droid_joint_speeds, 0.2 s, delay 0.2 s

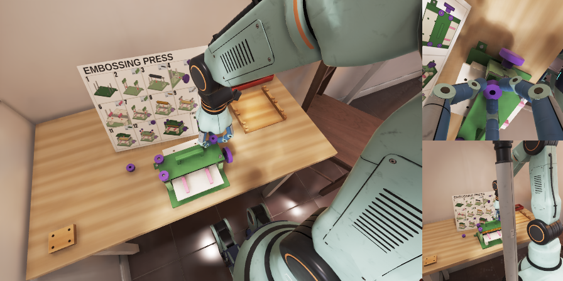R joints -12 -1 128 -4 43 -161, 314 66 137, 0 0 -100, -100 8 0, 21, tips 0 -17 146, 15 9 146, -18 9 146. Torso joints 189. Base. Head -22 60. Camera 39 185 642, 46 -19 -87, -37 -93 0

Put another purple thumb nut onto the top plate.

[0.01, 0.01, -0.01, 0.02, 0.00, 1.01, 0.96, 0.000, 0.000, 0.000, 0.000, 0.000, 0.000, 0.000, 0.000, 0.000, 0.000, 0.000, 0.000, 0.00, 0.00, 0.00]
